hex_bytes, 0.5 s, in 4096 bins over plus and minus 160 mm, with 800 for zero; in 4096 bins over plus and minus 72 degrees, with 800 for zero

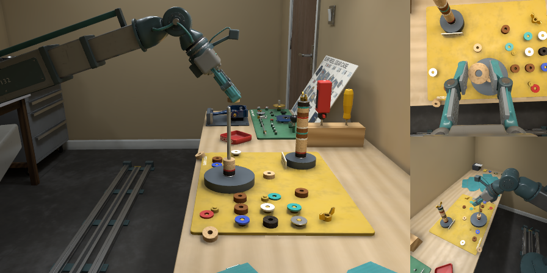R 70 179 922, 60 80 -4, -6 0 -100, 32. Base. Camera 424, -1 30 95, 100 3 0

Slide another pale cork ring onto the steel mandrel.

7C98D47C0800800800C21800800800
